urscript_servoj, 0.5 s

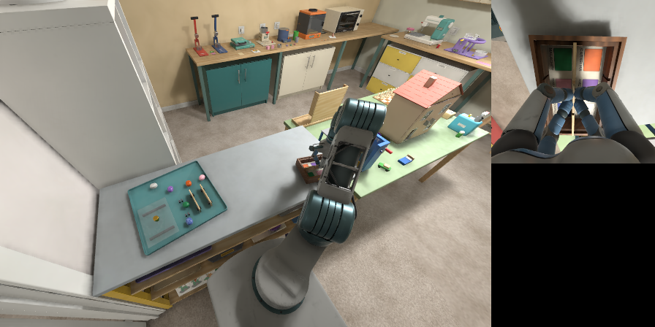R joints 69 -20 41 91 0 48 7, 405 -485 856, 0 0 -100, 56 -83 0, 6, tips 0 -11 156, 14 0 156, 0 13 156, -12 0 156. Torso joints 595. Base. Head -25 49. Camera 11 130 1564, 60 -28 -75, -43 -91 0
servoj([1.2004, -0.3412, 0.7130, 1.5844, -0.0002, 0.8464, 0.1137])
rq_move(246)
set_thumb([0.000, -0.011, 0.156])
set_index([0.014, 0.000, 0.156])
set_middle([0.000, 0.013, 0.156])
set_ring([-0.012, 0.000, 0.156])
set_torso([0.595])
set_base([0.000, 0.000, 0.0000])
set_head([-0.4393, 0.8489])

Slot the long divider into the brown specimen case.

servoj([1.1980, -0.3379, 0.7404, 1.5858, 0.0000, 0.8170, 0.1130])
rq_move(255)
set_thumb([-0.001, 0.007, 0.145])
set_index([-0.011, 0.001, 0.140])
set_middle([-0.004, -0.009, 0.142])
set_ring([0.008, 0.002, 0.144])
